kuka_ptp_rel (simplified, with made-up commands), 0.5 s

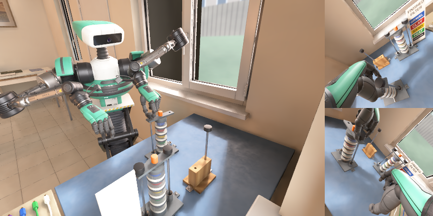R joints 75 53 -65 125 65 -70 29, 453 -74 214, 1 0 -100, 76 64 1, 49, tips 15 3 124, 15 90 125, 6 44 75, -10 40 66, -22 39 59. L joints 141 40 -125 128 78 -78 110, 448 134 250, -1 -2 -100, -89 -45 2, 14, tips 14 -25 124, 18 -65 125, 6 -43 67, -9 -40 60, -21 -40 54. Torso joints 245. Base. Camera 1095 -56 583, -85 33 -41, 38 92 -5

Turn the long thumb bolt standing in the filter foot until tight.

R: PTP_REL {A1 -0.03, A2 0.04, A3 0.00, A4 -0.03, A5 0.02, A6 0.06, A7 -0.05}
L: PTP_REL {A1 -3.93, A2 19.80, A3 0.99, A4 -1.22, A5 10.09, A6 26.51, A7 -70.83}
L: GRIP(0.0)
L: SET_thumb({thumb_x 1.1, thumb_y -0.7, thumb_z -0.6})
L: SET_middle({middle_x 0.0, middle_y -0.5, middle_z -1.8})
L: SET_ring({ring_x -0.4, ring_y -1.3, ring_z -2.5})
L: SET_little({little_x -0.4, little_y -1.2, little_z -2.3})
